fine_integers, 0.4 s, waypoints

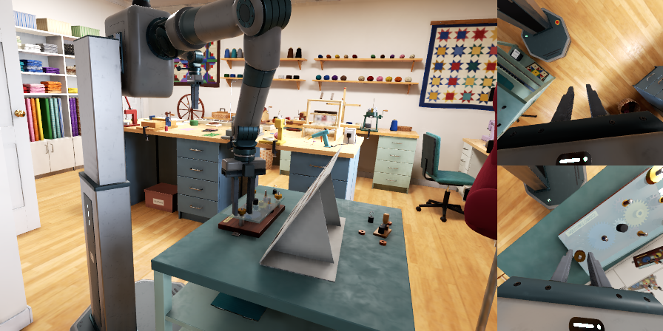R 151 -513 70, 0 0 -100, 96 -29 0, 37. L 440 279 339, 0 0 -100, 21 98 0, 31. Base. Camera -433 -1224 442, 63 74 -24, 77 -64 4
15054,-51312,6983,-25237,-18686,11,3670,43959,27880,33918,-3289,-31230,-51,3058,0,0,0

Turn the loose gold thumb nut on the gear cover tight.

15087,-51252,7032,-13429,-28375,4,3670,43972,27862,33910,-3292,-31233,-49,3058,0,0,1
